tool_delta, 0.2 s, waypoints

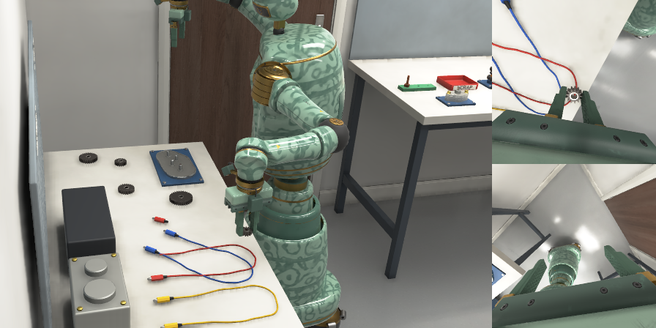R -208 700 2342, 0 100 0, 15 0 99, 110. L 64 882 1347, 1 100 0, 89 -1 45, 28. Base. Camera 948, 3 46 89, 100 -7 0

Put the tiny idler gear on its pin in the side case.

R500500500 L529494491500500502472 B500500500
